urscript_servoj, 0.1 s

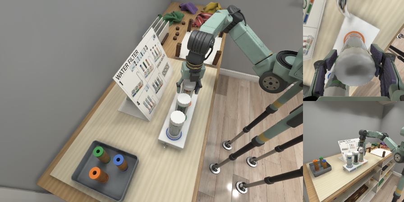R joints 17 113 -73 110 -62 97 145, 529 293 152, 0 0 -100, -73 -68 0, 72. Torso joints 615. Base. Camera 361 744 685, 39 -44 -81, -77 -64 -2
servoj([0.2977, 1.9807, -1.2660, 1.9125, -1.0808, 1.6964, 2.5292])
rq_move(102)
set_torso([0.615])
set_base([0.000, 0.000, 0.0000])

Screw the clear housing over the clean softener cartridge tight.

servoj([0.2974, 1.9884, -1.2572, 1.9029, -1.0715, 1.7049, 2.5265])
set_base([0.000, 0.000, -0.0001])
